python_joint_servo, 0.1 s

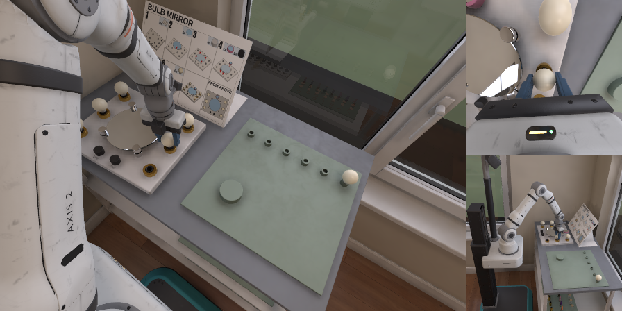R joints -32 39 108 0 33 -167, 494 275 75, 0 0 -100, 33 -94 0, 43. Torso joints 480. Base. Camera 205 -106 671, 50 26 -82, 56 -82 8
arm.servo_j([-0.565, 0.678, 1.887, -0.002, 0.577, -2.915])
arm.gripper.move(0.043)
torso.move(0.480)
base.move(0.000, 0.000, 0.000)

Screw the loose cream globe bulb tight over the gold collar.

arm.servo_j([-0.565, 0.675, 1.891, -0.005, 0.571, -2.912])
arm.gripper.move(0.033)
